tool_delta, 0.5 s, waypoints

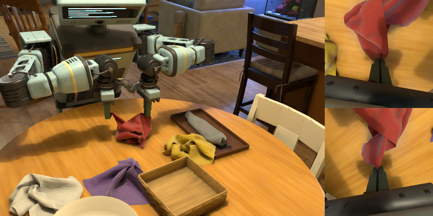R -185 622 1098, 0 100 1, 24 1 -97, 2. L -31 633 1151, -1 100 1, -50 -2 86, 2. Base. Camera 717, 2 47 88, 100 -5 0

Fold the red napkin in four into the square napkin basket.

R476514420508498481502 L495510410492500500501 B500499500
